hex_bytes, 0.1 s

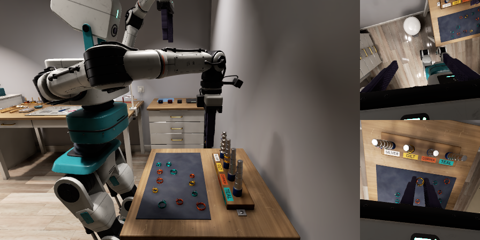R 95 268 574, -1 100 0, -1 0 -100, 21. L -55 -94 963, 0 100 0, -12 0 -99, 128. Base. Camera 420, -1 31 95, 100 2 0

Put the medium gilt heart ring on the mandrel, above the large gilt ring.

8ED7777EF8017F780FFF3800800800800800800000800800800
